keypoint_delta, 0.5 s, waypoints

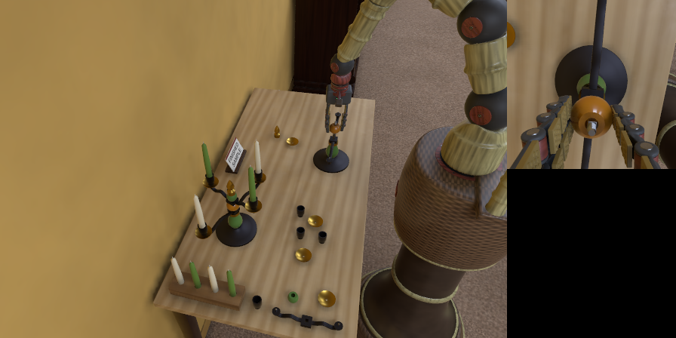R 279 984 1237, 0 100 -1, 99 0 -12, 42. Base. Camera 1177, -4 70 71, 100 5 0

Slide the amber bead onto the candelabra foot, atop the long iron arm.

R501537499485501504513501500 B500500500
